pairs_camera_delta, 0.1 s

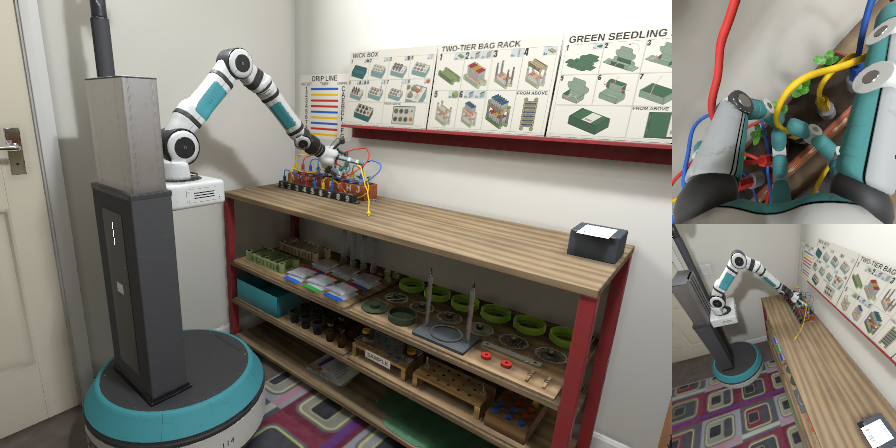R 44 -243 1894, 72 42 55, -49 87 -4, 7, tips 0 -13 132, 113 -37 129, 11 3 128, -10 3 128, -107 -35 134. Base. Camera 1173, 2 -96 -27

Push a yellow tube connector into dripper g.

position x=-2 y=+11 z=+3 rotation rx=-0.2 ry=-0.2 rz=+0.3 grip=+11 thumb thumb_x=+0 thumb_y=-2 thumb_z=+1 index index_x=+2 index_y=-1 index_z=-2 middle middle_x=-1 middle_y=+12 middle_z=+7 ring ring_x=-1 ring_y=+12 ring_z=+8 little little_x=-5 little_y=-2 little_z=-5
